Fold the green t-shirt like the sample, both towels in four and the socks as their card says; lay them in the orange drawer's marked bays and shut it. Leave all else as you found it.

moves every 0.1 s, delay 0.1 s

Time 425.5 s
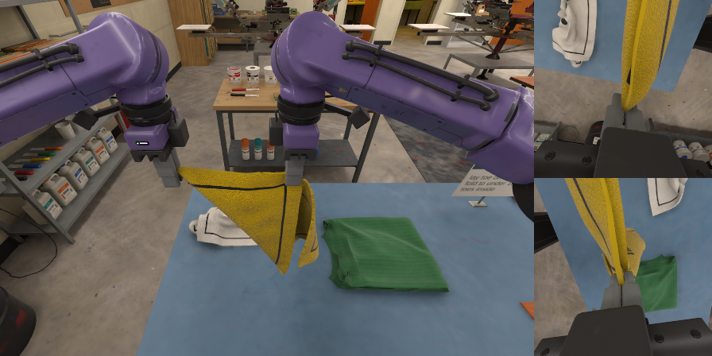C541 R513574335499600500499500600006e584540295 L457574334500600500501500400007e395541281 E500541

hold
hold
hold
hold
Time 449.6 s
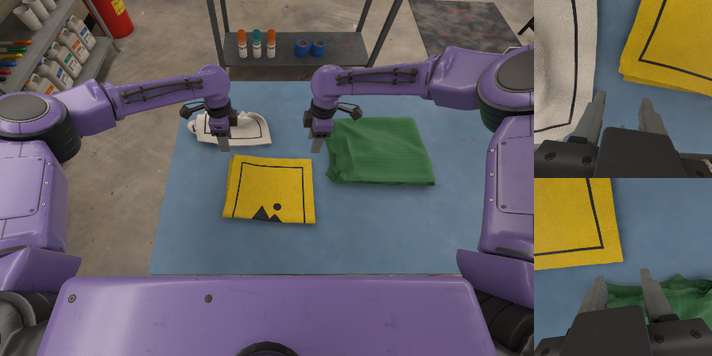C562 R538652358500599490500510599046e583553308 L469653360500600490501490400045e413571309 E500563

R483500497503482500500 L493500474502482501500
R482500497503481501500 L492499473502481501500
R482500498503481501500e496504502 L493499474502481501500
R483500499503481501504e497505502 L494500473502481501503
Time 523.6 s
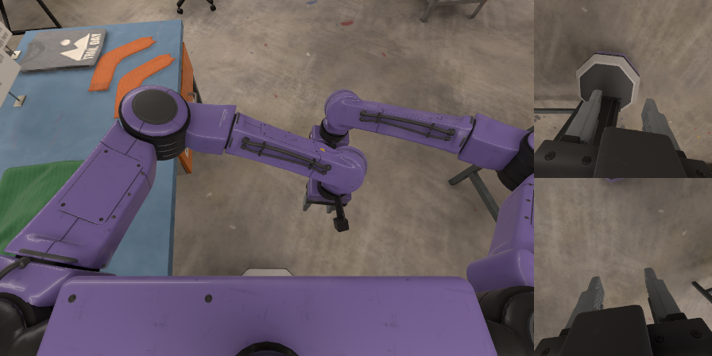C562 R540654346493600501401493509055e609578297 L535653307495600501599505491055e459571312 E500563

B526500498
B531500498
B536500497
B541500498
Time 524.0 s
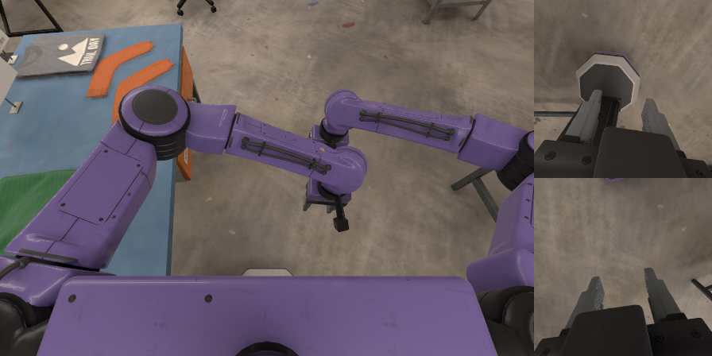C562 R540654346493600501401493509055e609578297 L535653307495600501599505491055e459571312 E500563

B546500498
B550500499
B554500499
B558500499
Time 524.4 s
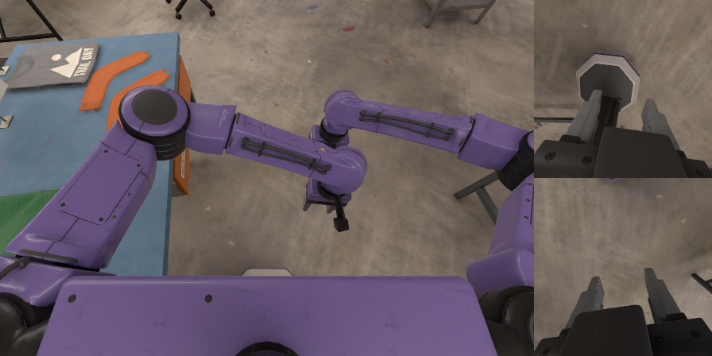C562 R540654346493600501401493509055e609578297 L535653307495600501599505491055e459571312 E500563

B562500499
B565500499
B568500499
B571500499
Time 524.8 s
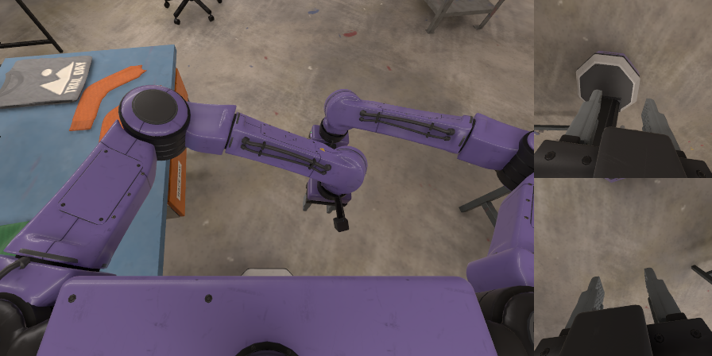C562 R540654346493600501401493509055e609578297 L535653307495600501599505491055e459571312 E500563

B573500500
B574500500
B576500500
B578500499
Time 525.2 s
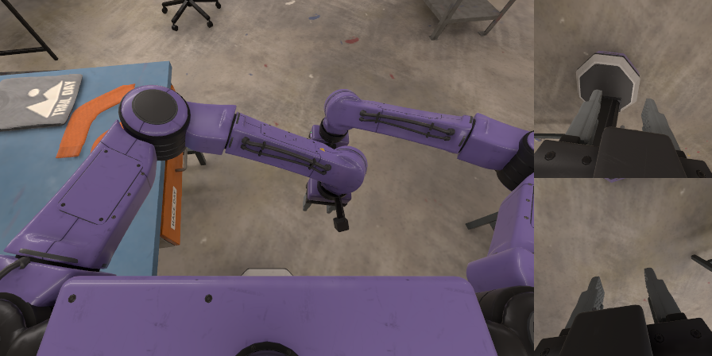C562 R540654346493600501401493509055e609578297 L535653307495600501599505491055e459571312 E500563

B579500499
B578500500
B578500500
B578500500
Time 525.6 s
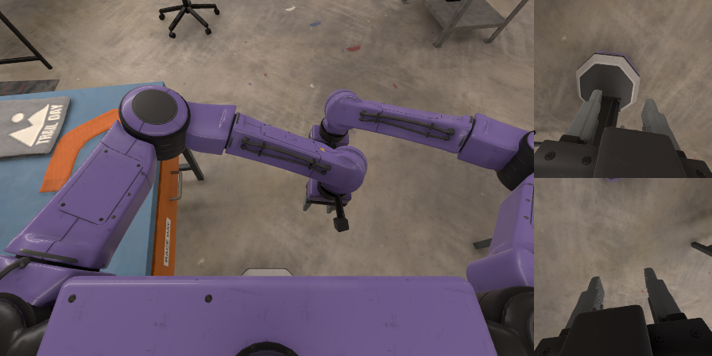C563 R540654346493600501401493509055e609578296 L535653307495600501599505491055e459571311 E500563

B578500500
B576500500
B575500500
B573500500
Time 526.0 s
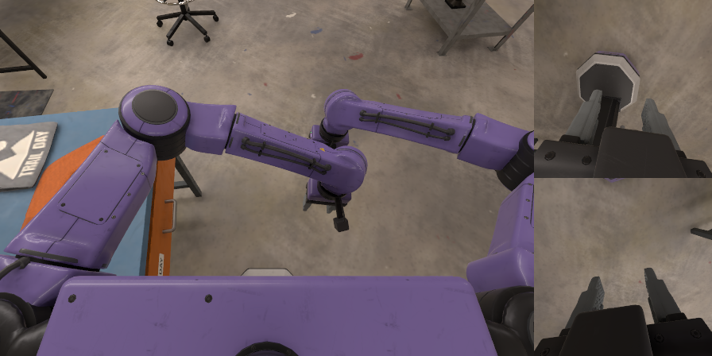C562 R540654346493600501401493509055e609578296 L535653307495600501599505491055e459571311 E500563

B570500500
B567500500
B565500500
B562500500
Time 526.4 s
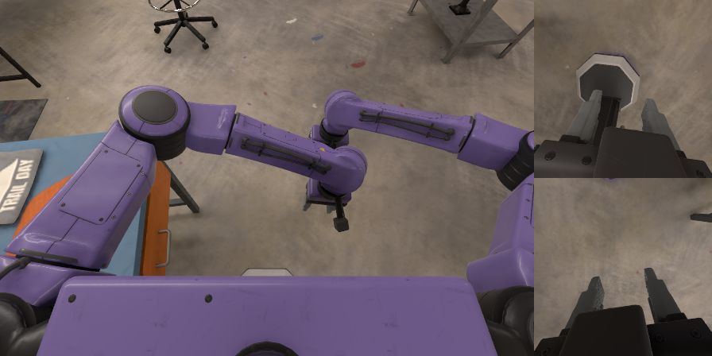C563 R540654346493600501401493509055e609577296 L535653307495600501599505491055e459571311 E500563

B558500500
B554500500
B550500500
B545500500
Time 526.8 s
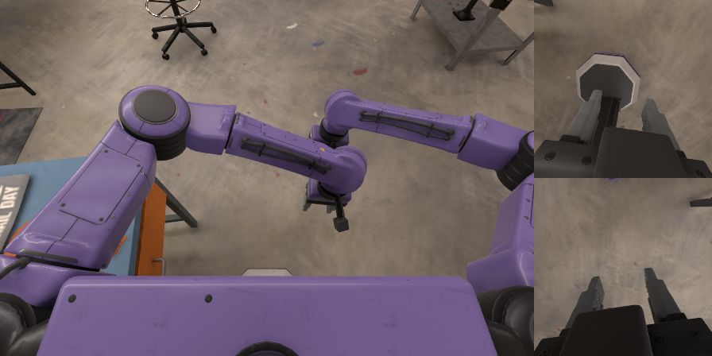C563 R540654346493600501401493509055e609577296 L535653307495600501599505491055e459571311 E500563

B540500500
B535500500
B531500500
B526500500
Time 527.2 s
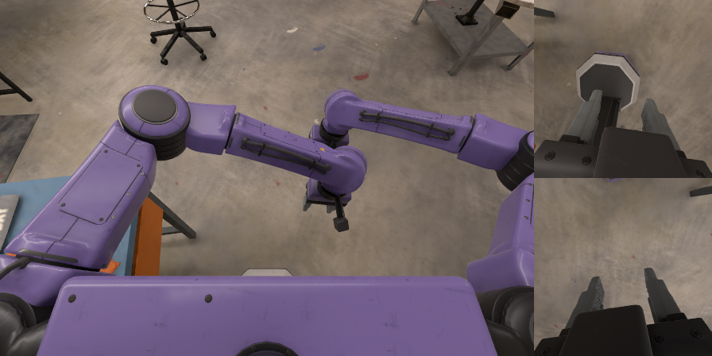C563 R540654346493600501401493509055e609577296 L535653307495600501599505491055e459571311 E500563

B520500500
B514500500
B509500501
hold
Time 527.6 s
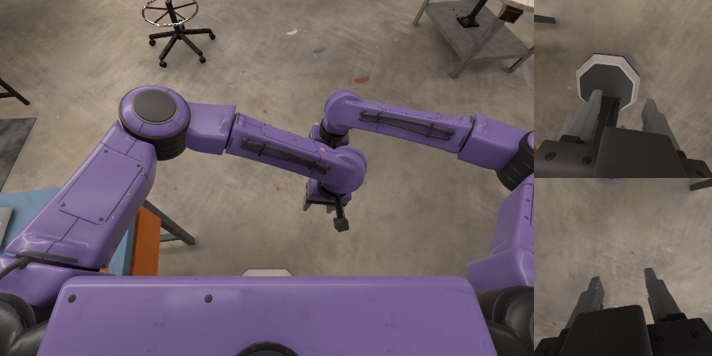C563 R540655346493600501401493509055e609577296 L535654307495600500599505491055e459571311 E500563

B501500504
B501500510
B503500517
L499500501 B504500524
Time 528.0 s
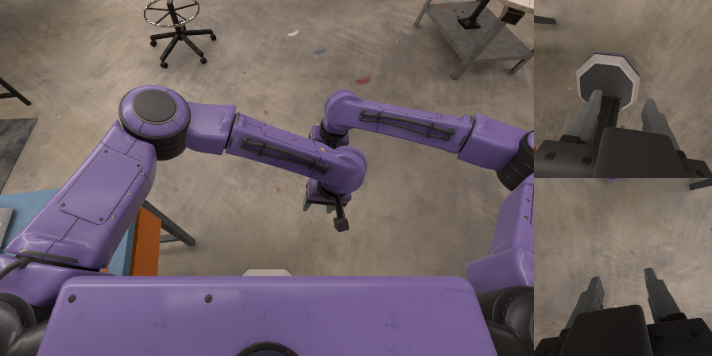C562 R540654346493600501401493509055e608578297 L535653307495600501599505491055e459571312 E500563

B504500530
B505500536
R499499499 B506500542
L499500500 B507500547
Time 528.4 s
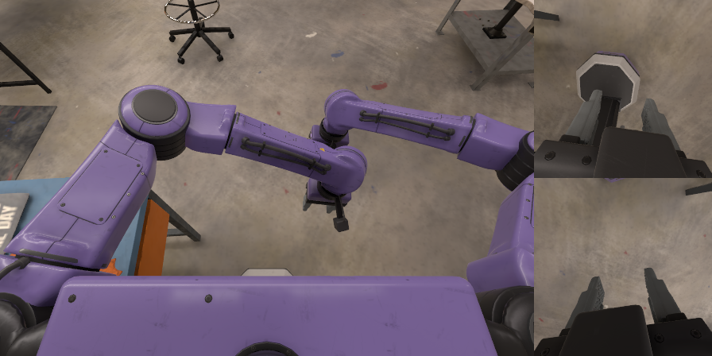C562 R540654346493600501401493509055e609578296 L535653307495600501599505491055e459571311 E500563

R498500500 B508500553
B509500558
B510500564
L499499500500499500500 B510500568
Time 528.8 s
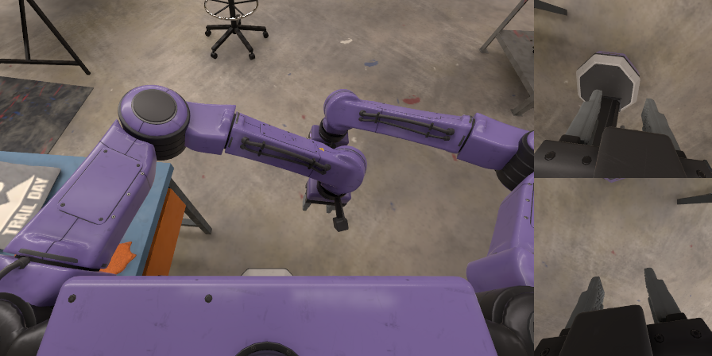C562 R540654346493600501401493509055e608578297 L535653307495600501599505491055e459571312 E500563

B511501572
B511501576
L499500500 B512501579
R499500501 B512501582
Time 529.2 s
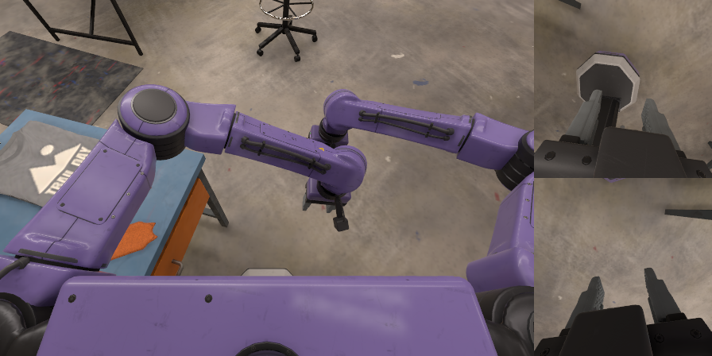C562 R540654346493600501401493509055e608578297 L535653307494600501599506492055e459570312 E500563

R499500501500499500500 B513501585
B513501587
B513501588
B513501589
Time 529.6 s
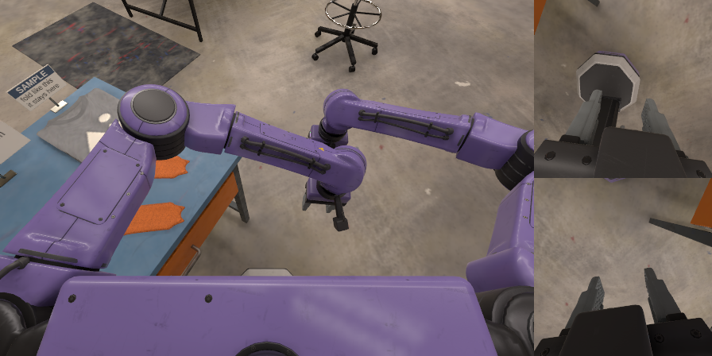C562 R540654346493600501401493508055e608578297 L535653307494600501599506492055e459570311 E500563

B514501590
B514501590
B514501589
B513501588
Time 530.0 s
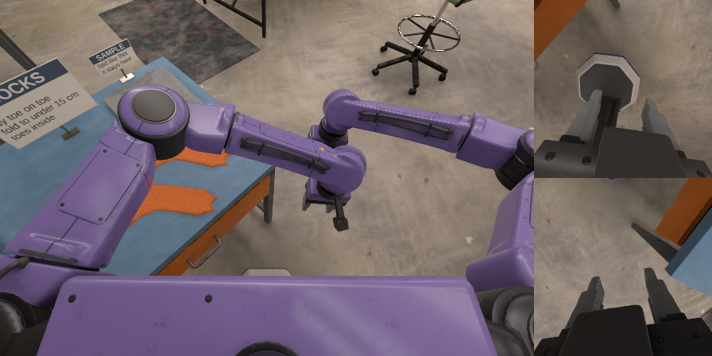C562 R540654346493600501401493508055e608578297 L535653307495600501599506492055e459571312 E500563

B513501586
B513501584
B512501582
B512501579
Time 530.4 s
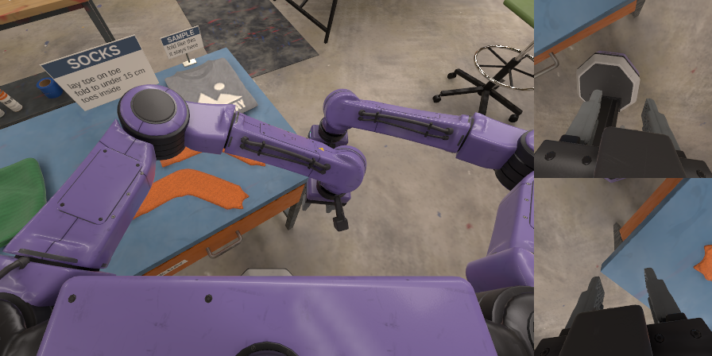C562 R540654346493600501401493508055e608578297 L535653307495600501599505492055e459571312 E500563

B511501575
R500499499 B511501571
B510501567
B510501562
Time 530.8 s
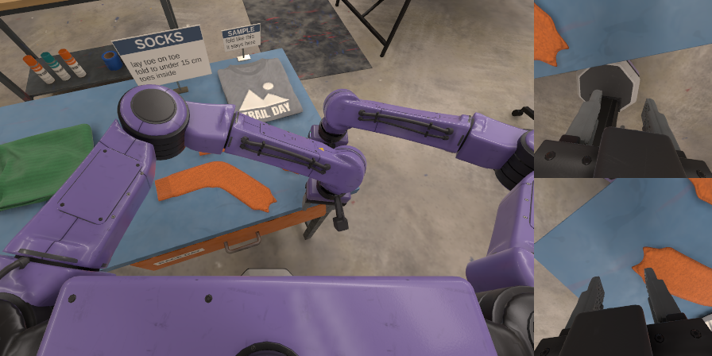C563 R540654346493600501401493508055e608578297 L535653307495600501599505492055e459571311 E500563

B509501557
B508501552
B507501546
R501500499 B506501540
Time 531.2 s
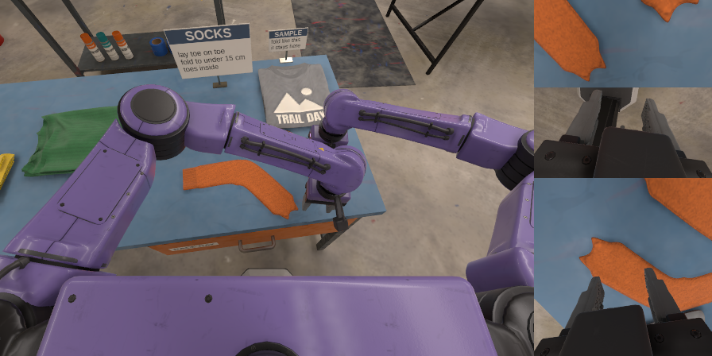C563 R540654346493600501401493508055e608577297 L535653307495600501599505492055e459571311 E500563

L501500499 B505501534
L501500499 B504501528
R501500499500501500500 B503501521
B502501514
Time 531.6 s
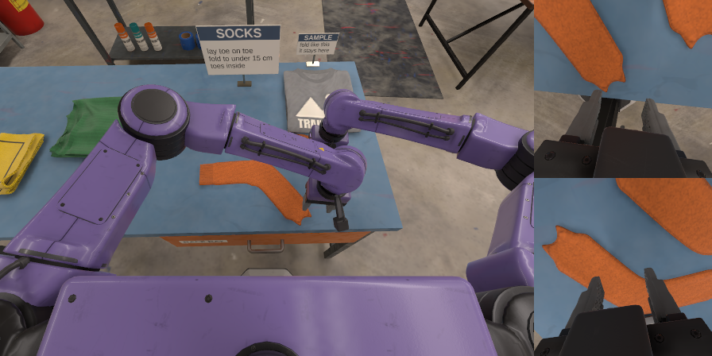C562 R540654346493600501401493508055e609577297 L535653307495600501599505492055e459571311 E500563

L501500499500501500500 B501501508
hold
hold
hold
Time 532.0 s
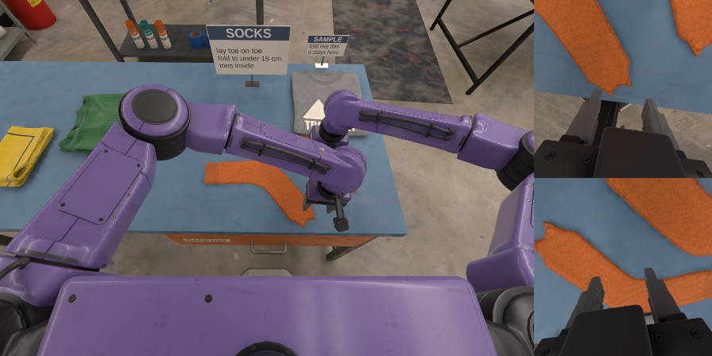C562 R540654346493600501401493509055e609577297 L535653307495600501599505491055e459571311 E500563

hold
R506499499500506499497 L483499509500500499497 B500500500
R513499498499512498495 L466498517500499498495e464497509
R519498498499516497500 L452498525e449496510
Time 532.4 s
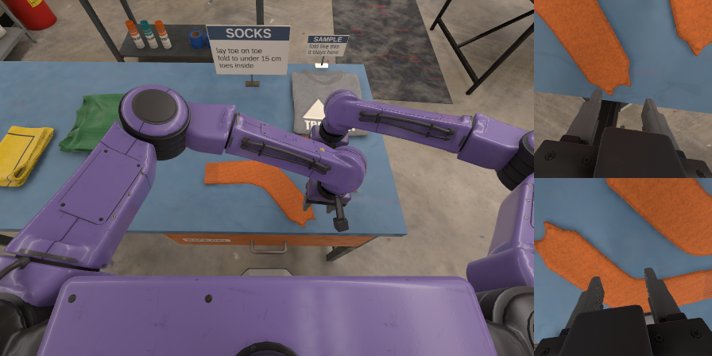C562 R540654346493600501401493511053e609577296 L534653307495600501599505490052e458570312 E500563

R519498498499517497497e505496496 L449498525499499498500e447497506
R520498497499517497500e510495492 L449498525499499498500e448495503
R520499497499518498500e510497491 L451498525500499498495e450497499
R521498497499518498500 L451498525500498498500e451499496
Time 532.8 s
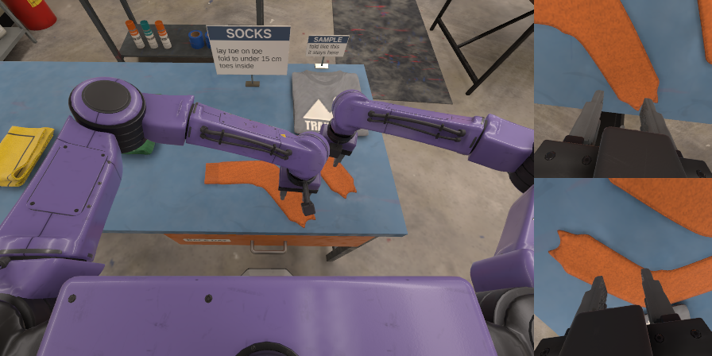C562 R547654345497600501405497530047e612575294 L518653316498600500600502492050e440569314 E500563

R520498497499517498500 L453498526e454500493
R516500494500516498500 L464500532500499499500e467501494
R512501491500515499497 L478502539e485506497
R510502489501514500500 L490502546500500499500e497508499
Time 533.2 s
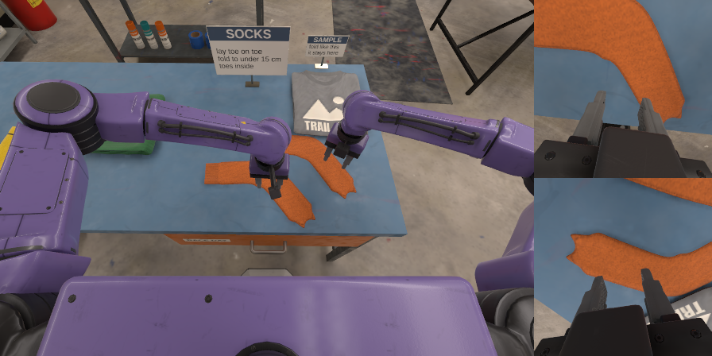C562 R554653344499600500413499550047e615574291 L501652326500600500600500493045e423569313 E500563

R511502489501514501500 L494503547e504510501
R511503488501514501500 L494504548500500499500e506511501
R510502488500514501500 L493503547500500499500e507511501
R509502488500514501500 L492503547500500498500
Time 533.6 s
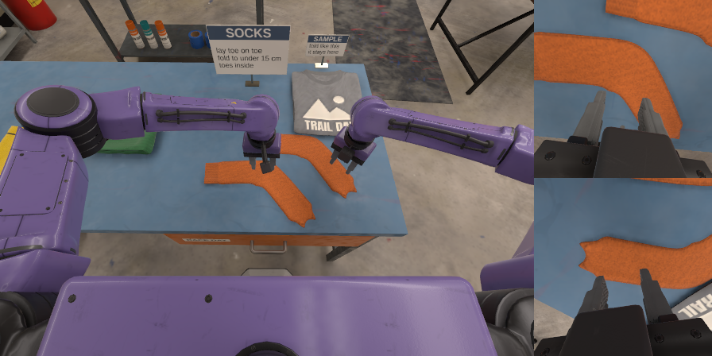C562 R558654340499600502423498564044e619574286 L498653342501600500600499493045e423572312 E500563

R509502488501514501500 L492503547
R509502488501515501500 L493503547
R510502488501514501500 L494504547501500499497e521512502
R510503488500514501500 L494504547501500498497e523514501
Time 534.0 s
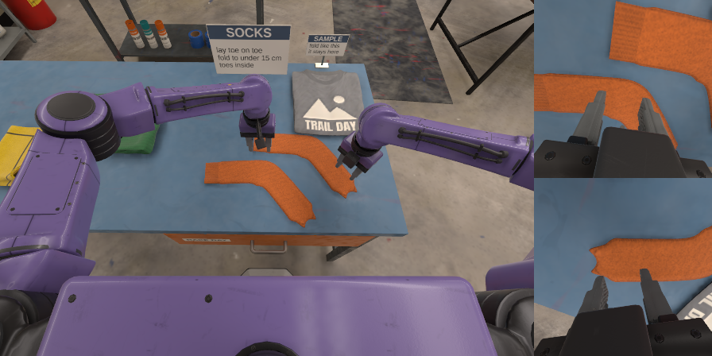C562 R561654336498600503436496577044e623573282 L496654359503600499600497493045e428575313 E500563

R509503489501513501500 L493504545e526514500
R505502492500509501500 L495502531
R503501496500505500500 L498501516
hold
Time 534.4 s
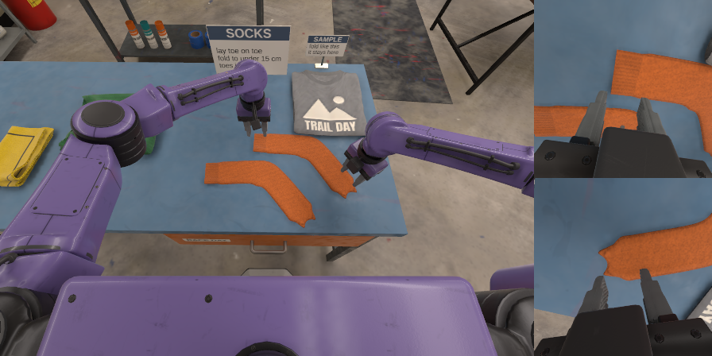C562 R564656332497600504449495586044e625574277 L493656374505600499600495493042e437580313 E500563

hold
hold
hold
hold
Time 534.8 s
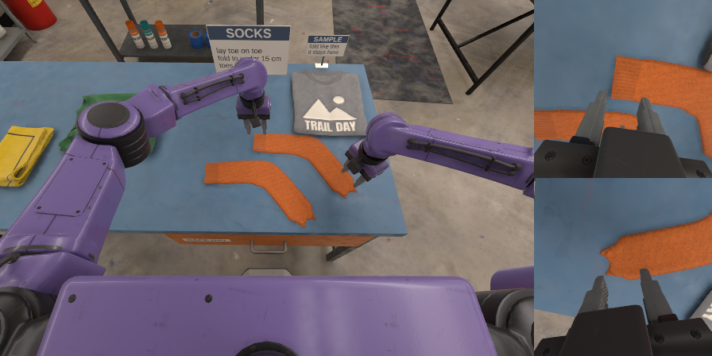C562 R564656332498600504450495586044e625574277 L493656375505600500600495493042e438580314 E500563

R502513499 L501514501500499500500
R504527498 L502528502
R506539497 L503539503500499500500
R507540497 L504539504500499500500
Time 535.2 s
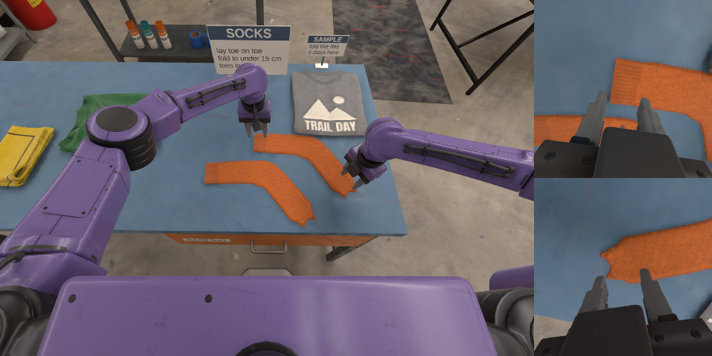C562 R565661332498600504450495586044e625575278 L494661376505600499600495494042e440582314 E500563

R505531498 L503530503
R503520498 L501520501
R500511499e499507500 L500512500501499500500
R499509500 L499509500
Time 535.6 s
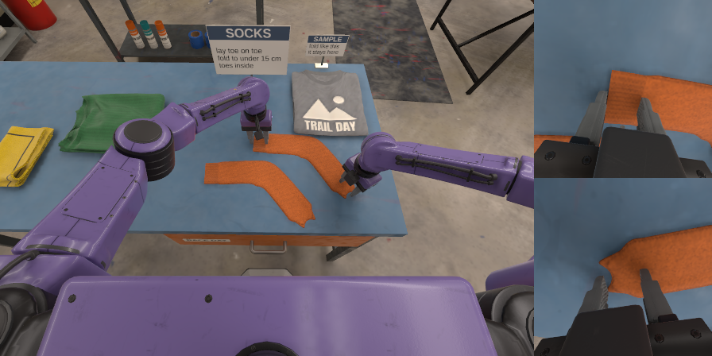C562 R567672330498600504450496586044e624578279 L494671376505600499600495495042e446588311 E500563

R499506500 L500506500
R500503500500500500493 L500503501500500500494
R499502501 L502501500
R499502503500500501490 L503501500500500500494
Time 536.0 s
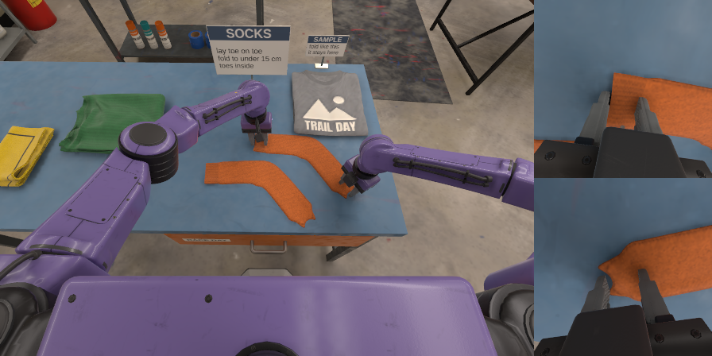C562 R567673331498600504450495586037e624580279 L495673376505600500600495496036e448590311 E500563

R498501504 L504501500
R498501504500500500494 L504501500500500500494
R497501504500500500500 L505501500
R498501504500500500494 L504501500500500500494
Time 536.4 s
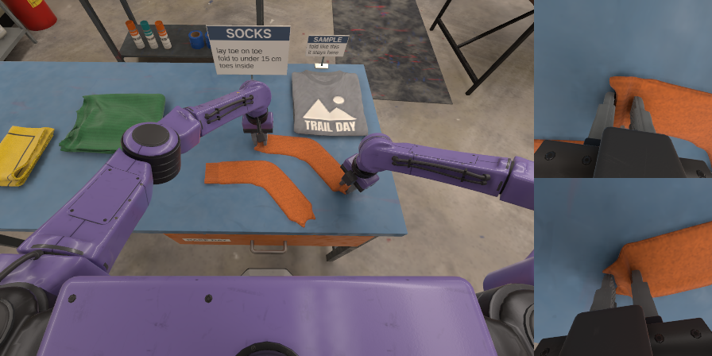C562 R566673332498600504450495586024e623580280 L496673376505600500600495496023e449590311 E500563

R497501505 L504501500
R497501505500500500493 L504501500500500500494
R497501505 L505501500
R498501504500500500497 L505501500500500500496
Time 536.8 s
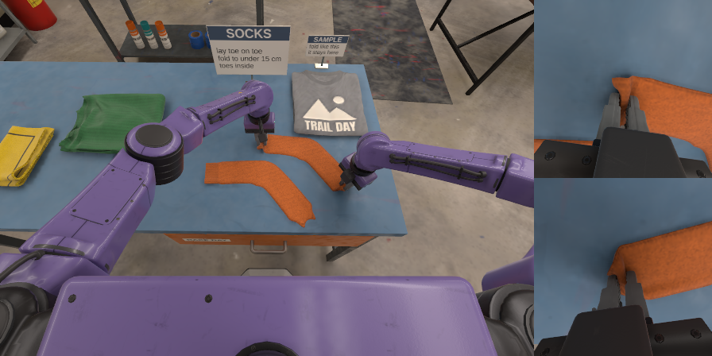C562 R565673333498600504450495586011e622580282 L497673376505600500600495496012e451590311 E500563

R498501504 L505501500
R498501504500500500497 L504501500
L503501500
R499501502500500500505
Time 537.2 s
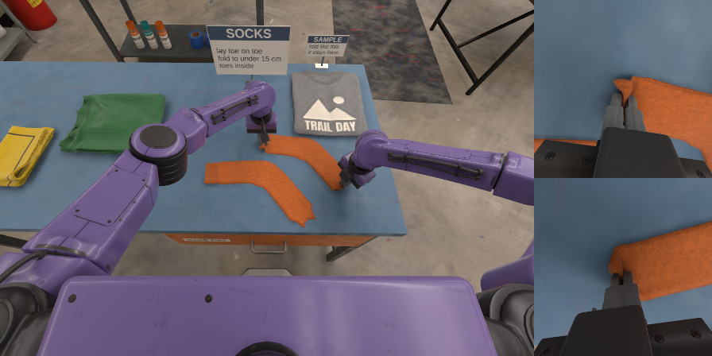C562 R564673335498600504450495586003e621580283 L499673376505600500600495496007e453590310 E500563

hold
R500501501500500501495 L501501501500500500495
hold
hold
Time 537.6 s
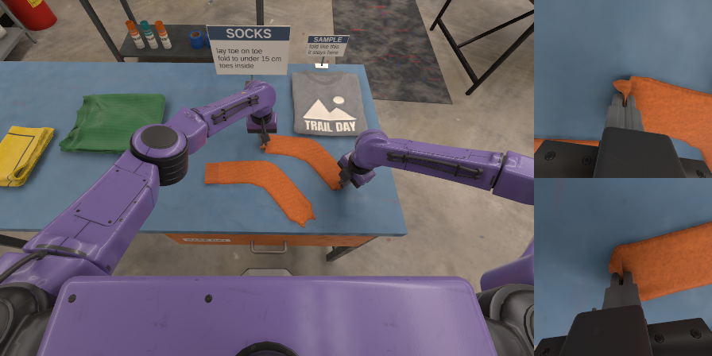C562 R564673335497600504450495586003e621580283 L499673376505600500600495496004e453590310 E500563

R500502500500500500500 L500501500
hold
hold
hold
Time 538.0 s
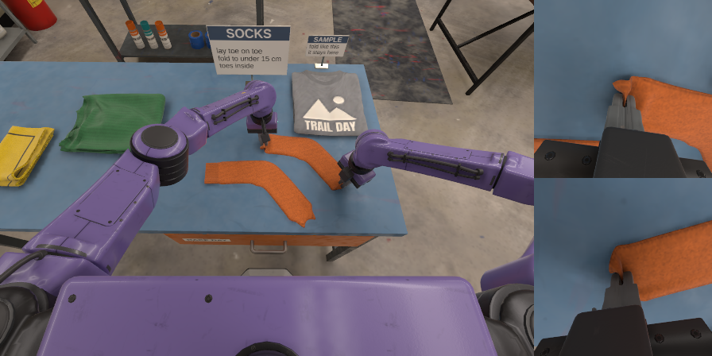C562 R564673335497600504450495586003e621580283 L499673376505600500600495496004e453590310 E500563

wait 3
R501490502 L501490502
R502478504 L502478504e494492504
R502468506 L502468506
R503466505 L502466505
R502465504 L502465504
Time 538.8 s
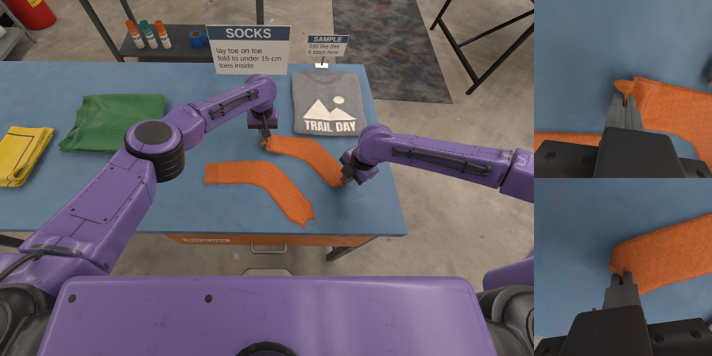C563 R565668336497600504450495586003e622577281 L499667377505600500600495496004e451588311 E500563

R501466504 L501466504
R497466504e502490498 L495466502
R491467503e499492502 L489466500
R487467502e498491504 L485467498
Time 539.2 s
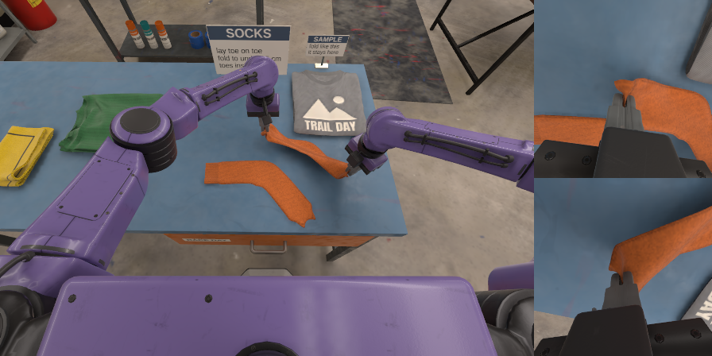C562 R565655337497600505450495586003e624573280 L500655379505600500600495496004e448581313 E500563

R484467501e496491507 L483467497
R485467502 L483467497
R485469501 L482468496e475485501
R482478499500499500500 L479478494499499500500
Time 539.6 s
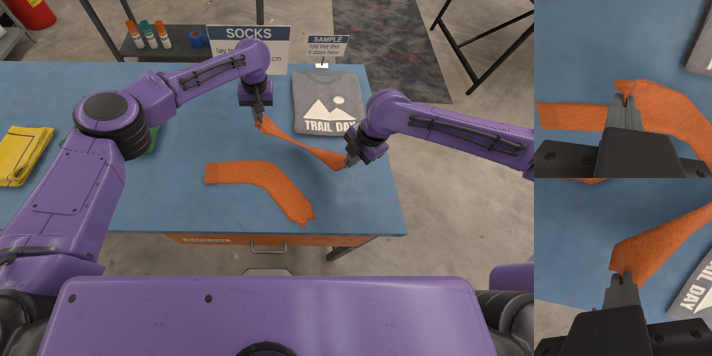C562 R561644338497600504450495586003e623570281 L495644378505600500600495496004e439574314 E500563

R477489496500497500500 L475489490499498500500
R474497495500496500500 L471497489499496500500
R473500495500496500500 L470500487499496500500
R474500494500496500500 L470501487500496500500e466497493
